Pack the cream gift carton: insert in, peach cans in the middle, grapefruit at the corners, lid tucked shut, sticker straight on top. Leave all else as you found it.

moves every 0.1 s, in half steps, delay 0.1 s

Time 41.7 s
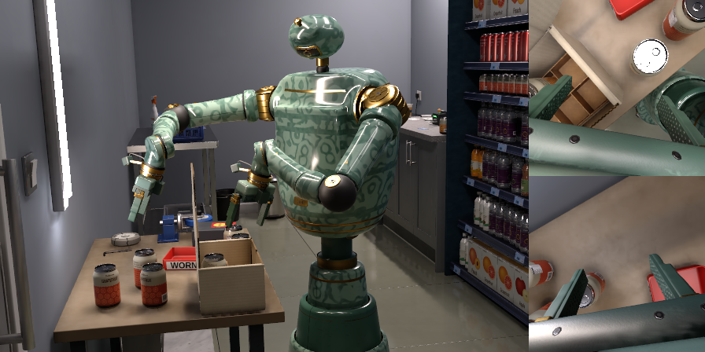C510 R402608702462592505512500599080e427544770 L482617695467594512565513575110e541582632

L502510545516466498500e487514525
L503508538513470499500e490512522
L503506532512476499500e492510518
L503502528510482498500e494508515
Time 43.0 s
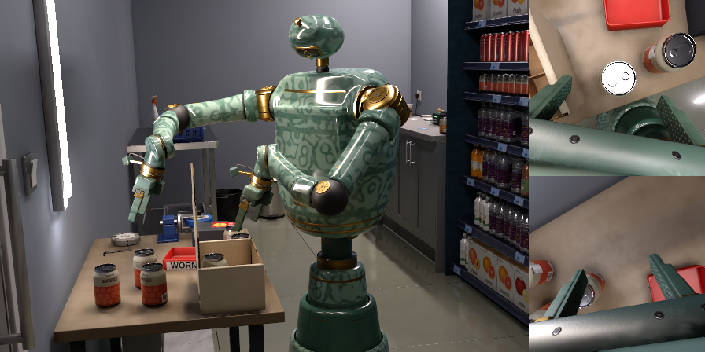C510 R402608702462592505512500599080e427544770 L481624708465592515539500592089e539588641

L481564509
L486550507
L490532507
L497514503
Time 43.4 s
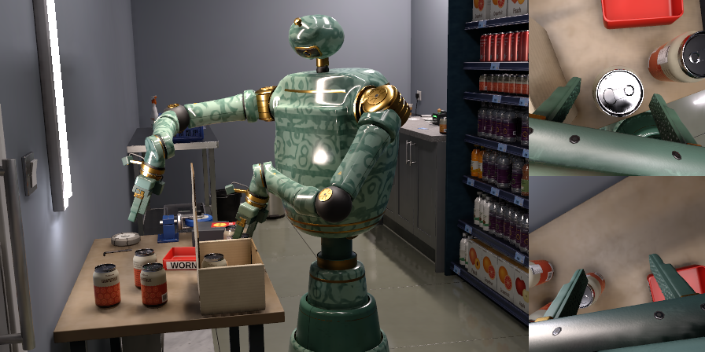C510 R402608702462592505512500599080e427544770 L478634709465592515539499592089e541592645

hold
L500500500
L500500500500500500460
L500498500500500500460
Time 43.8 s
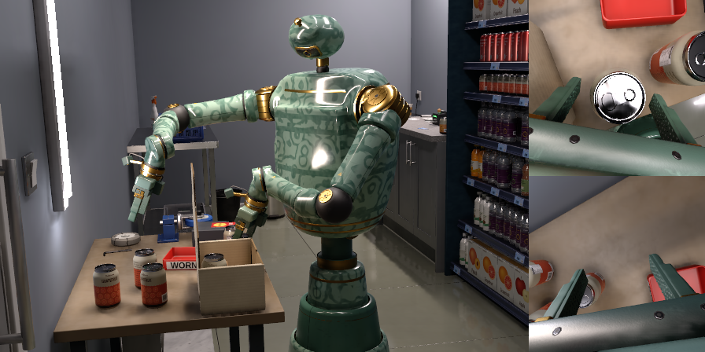C510 R402608702462592505512500599080e427544770 L477636710465592515539499592087e541592645

L500498500500500500460
L500498500500500500490
L500498500500500500490
L500498500500500500490
hold
L502498501
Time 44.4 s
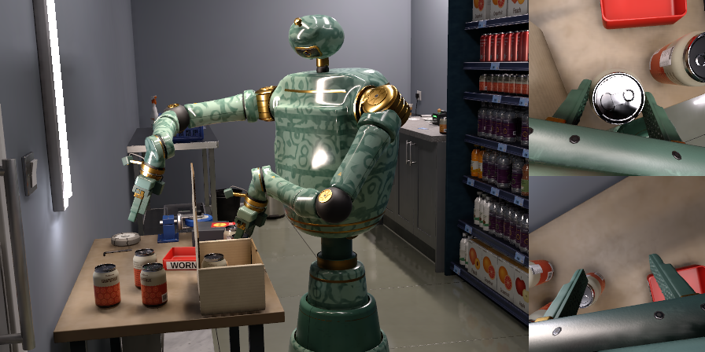C510 R402608702462592505512500599080e427544770 L477636710465592515539499592064e541592645

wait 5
L502496501
hold
hold
hold
L502474501
L502446501500498500500
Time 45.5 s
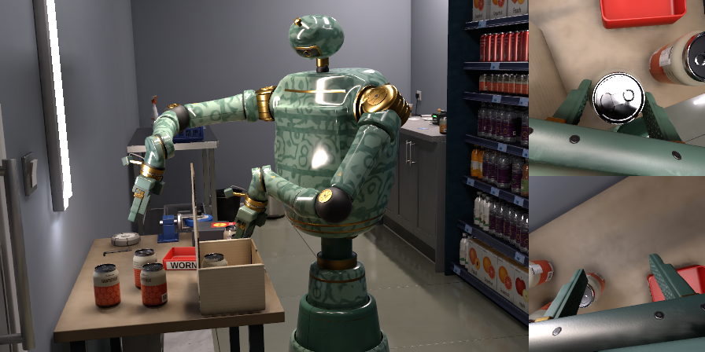C510 R402608702462592505512500599080e427544770 L477635710465593515539499592064e540591644

L499420497499490502500
L497400492499480502500
L497390483500476500500
L497392472503474499500
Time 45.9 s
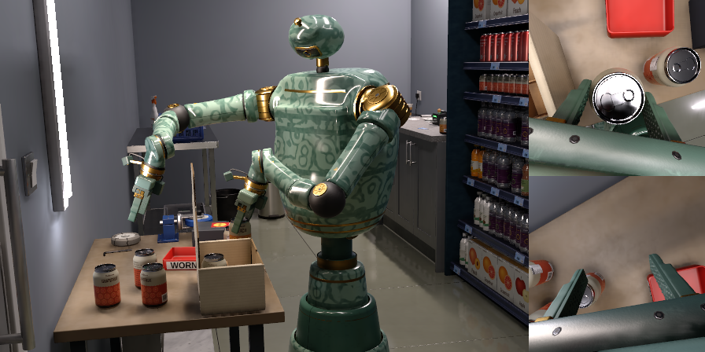C510 R402608702462592505512500599080e427544770 L477617708463592511529500596064e533584643

L498406451503476499500
L500418430503476499500
L502440411500478500500
L503466399497480501500
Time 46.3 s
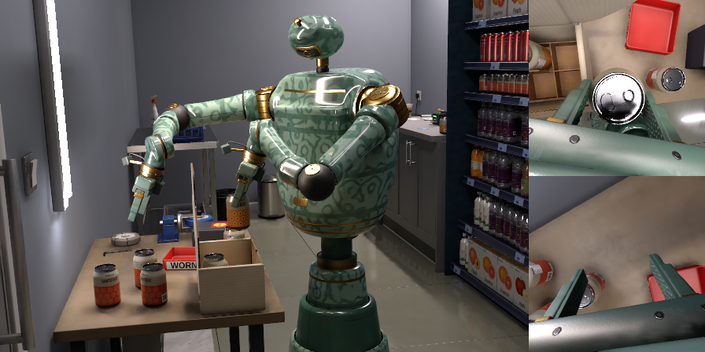C510 R402608702462592505512500599080e427544770 L477598696463593506512498599064e531571632

L504488392497480501500e557492445
L506506389497480501500
L507520391497482501500
L506524402497484501500
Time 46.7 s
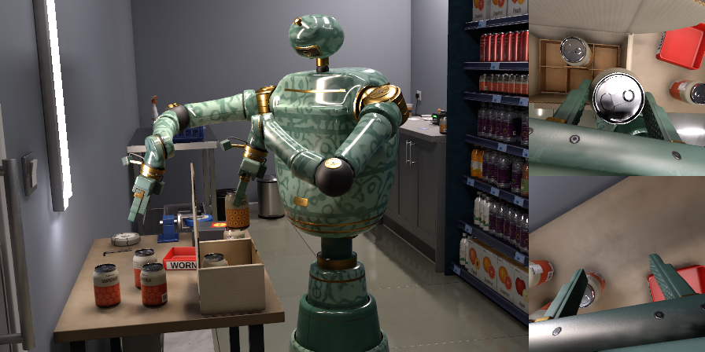C510 R402608702462592505512500599080e427544770 L478597673462592500498499600064e545571621

L504522423500486500500
L504516447500488500500
L503506473
L501498492500498500500
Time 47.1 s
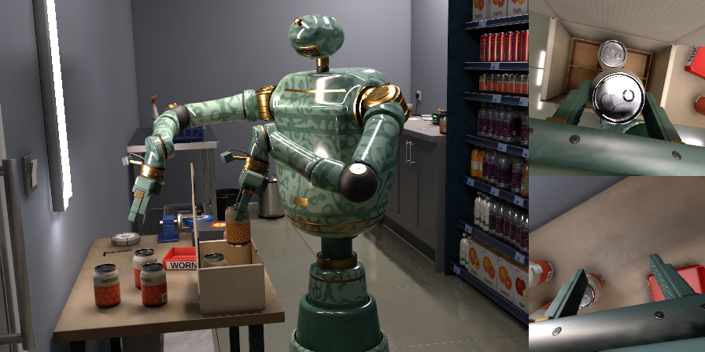C510 R402608702462592505512500599080e427544770 L479602658462592496488500599064e553573618

hold
hold
L504522502499498502500e509524510
L505548502499496502500
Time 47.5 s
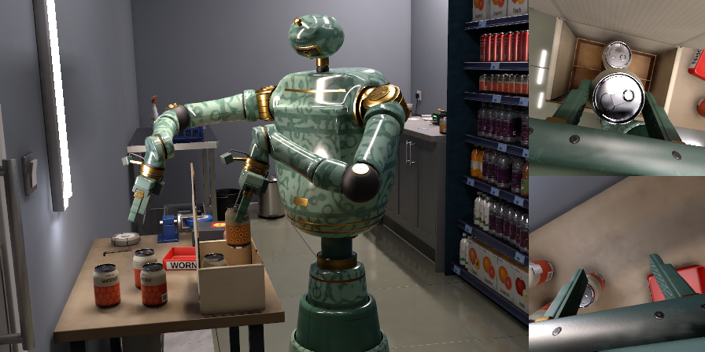C510 R402608702462592505512500599080e427544770 L478602657462592495487500599064e554575618

L505568502
L502578501
L502580501
L502574501
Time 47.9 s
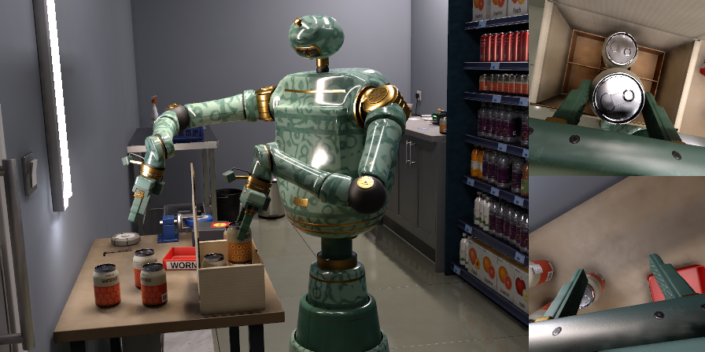C510 R402608702462592505512500599080e427544770 L479618657462592495486500599064e560584623

L501566503
L499554502499500502500
L500538500
L502522501
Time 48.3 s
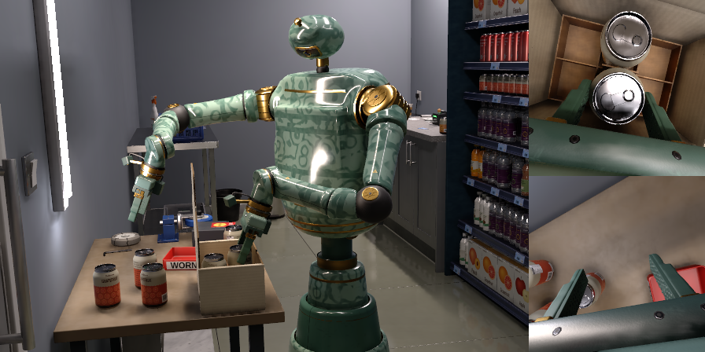C510 R402608702462592505512500599080e427544770 L479632657461592494486500599064e563589626

L502508501
hold
hold
R500500489495494498500 L502500501500500500510
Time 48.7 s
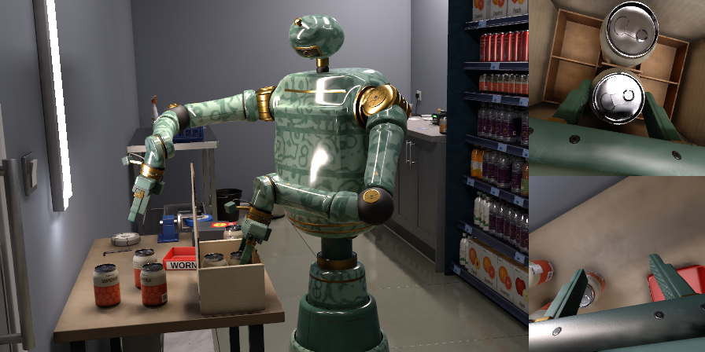C510 R402608702462592505512500599080e427544770 L479634657461592494486500599064e563589627

R501500478490490493503 L502496501
R502500466486484492500 L502478501
R503500453484478491503 L500452500500500500504
R506504446488472488500 L500428500
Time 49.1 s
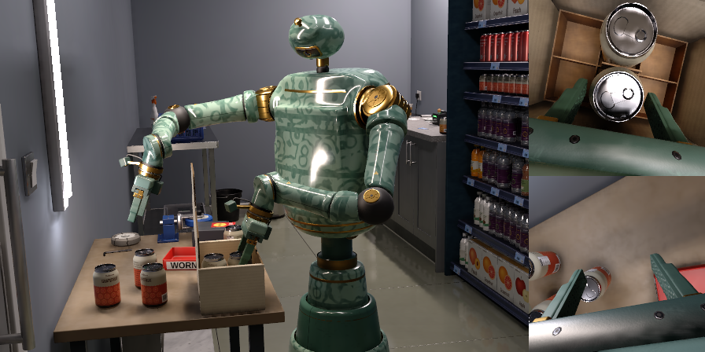C510 R402608696466594494503507600085e427546770 L479631657461592494486500599078e562588625

R509508445492470488503 L501410498501498498500
R512514448499470488500 L508410482501490498500
R517522457506470487500 L515424461499482497500
R517524466511472485500 L526456433499478497500
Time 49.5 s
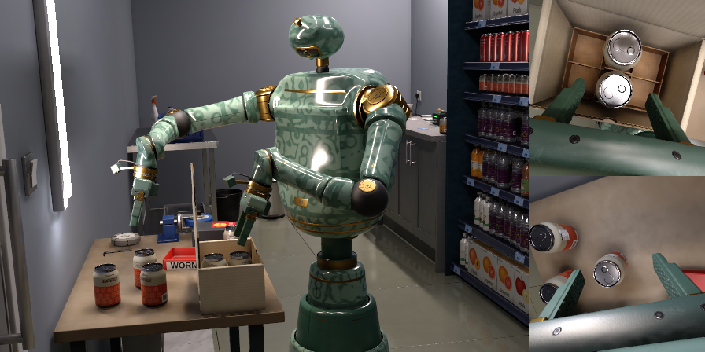C510 R404611685478596485482511598088e428549762 L480613655462592493481500598078e559580620

R519526471516476483500 L535484411499476497503
R520524478516480483500 L539496403500474500500
R520520485516482483500 L536496409501476503500
R517514490515486487500 L529494430501482503500
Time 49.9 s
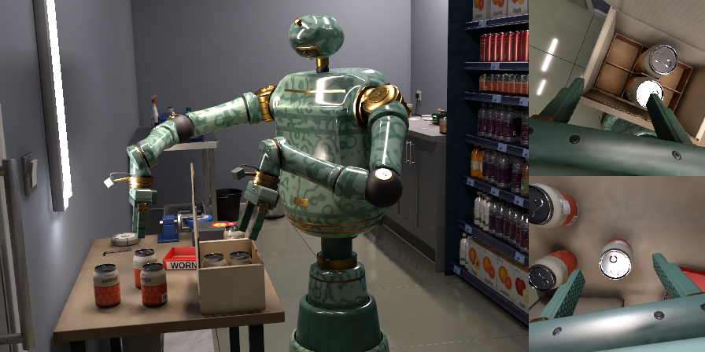C510 R408616679493600493465504594088e431551750 L487609636465592486463500593081e572574613

R514508493510492491500 L520496450500486500500
R507502499504496495500 L510498474500492500500
R502500501
hold
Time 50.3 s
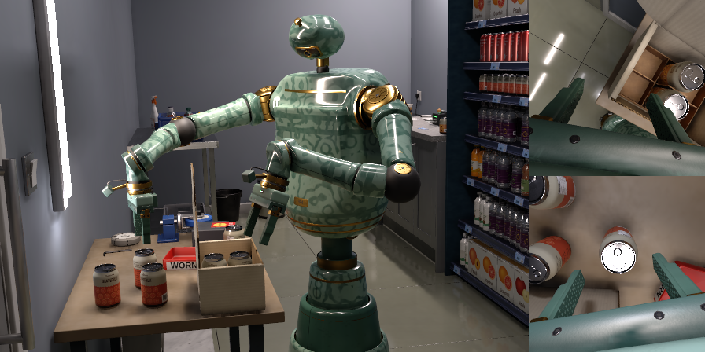C510 R410618678499600499460500592088e433552746 L491608627465592483456499590081e576573612

hold
R500524500
R501548503
R501564503
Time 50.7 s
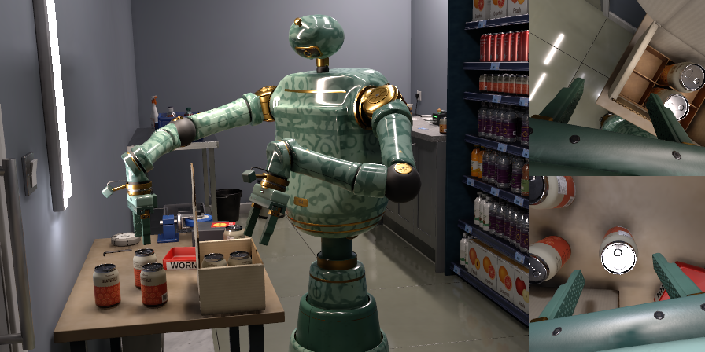C510 R410622678500600499460500592088e434555745 L491608627465592483456500590081e576573612

R501566503
R502552501
R502532501
R502514501
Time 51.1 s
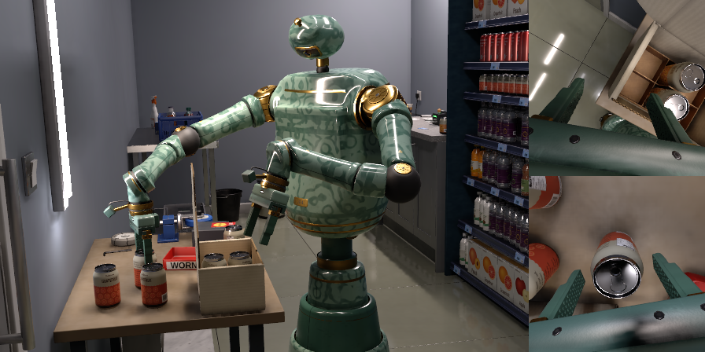C510 R410634678500600499460500592088e437561743 L491608627465592483456500590081e576573612

hold
hold
R500498500500500500460
R500498500500500500460
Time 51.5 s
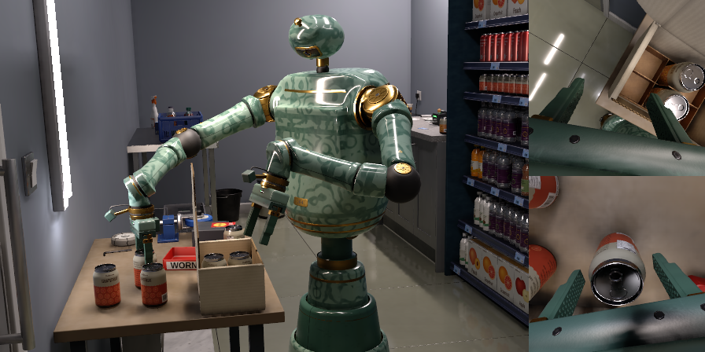C510 R410635678499600499460500592077e437561743 L491608627465592483456500590081e576573612

R500498500500500500460
R500498500500500500490
R500498500500500500490
R500498500500500500490
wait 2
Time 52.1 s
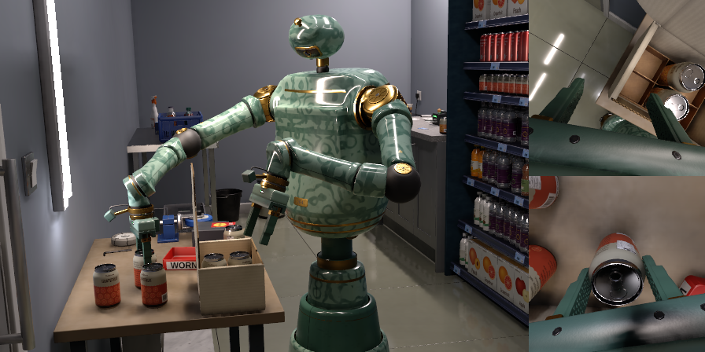C510 R410635678500600499460500592064e437561742 L491608627465592483456500590081e576573612

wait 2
R502476501
R503448503
R504424519501494498500e472456534
R510414537502488496500
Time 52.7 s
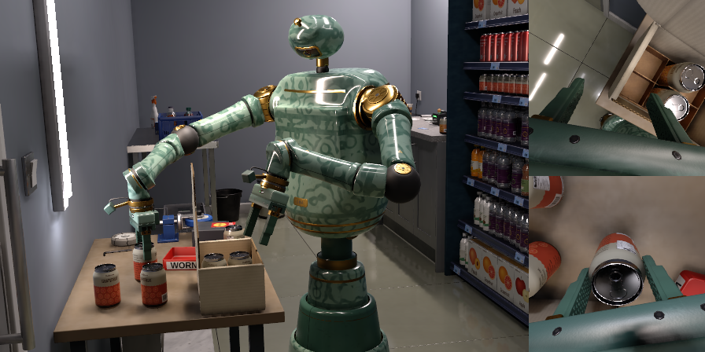C510 R411624681500600500457500590064e434556747 L491608627465592483456500590081e576573612

R516420562502488496500
R525436581501488498500
R532448591501488498500
R537452593503488499500
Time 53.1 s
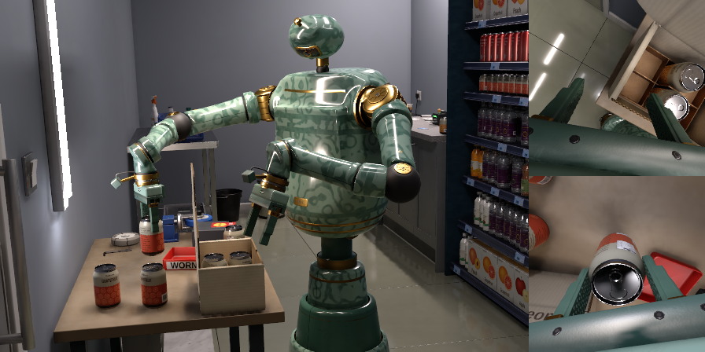C510 R417611698501600500449500586064e428548766 L491608627465592483456500590081e576573612

R544454594503488499500 L502498501
R552458591503488499500
R559460583502488501500
R570460575500488500500
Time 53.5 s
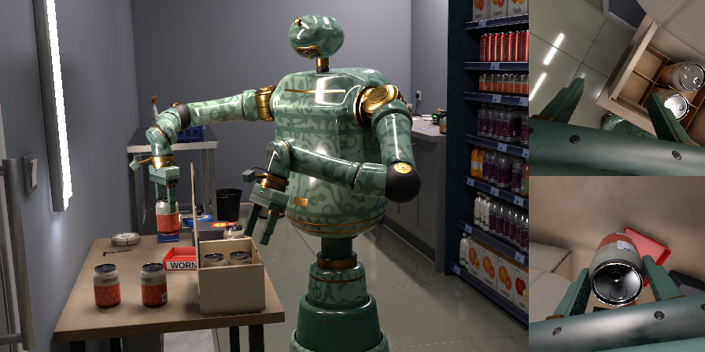C510 R427603714500600501442499582064e427542786 L491608627465592483456500590081e576573612

R581462558501486498500
R593464537503486499500
R600470503503486499500
R598478471500484500500
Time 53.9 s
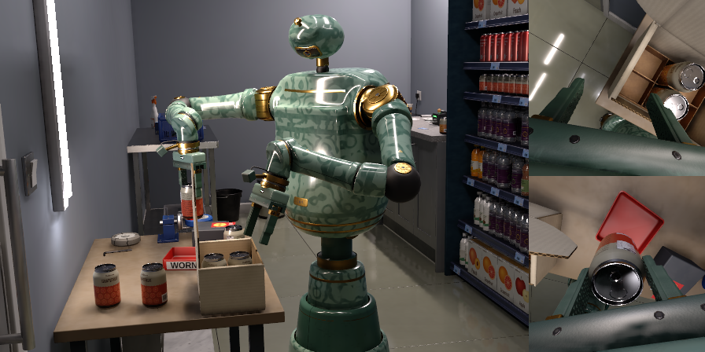C510 R445596722499600501435499576064e428538791 L491608627465592483456500590081e576573612

R590486446498486499500
R580492428499488497500
R570498417499488497500
R562502409498488499500
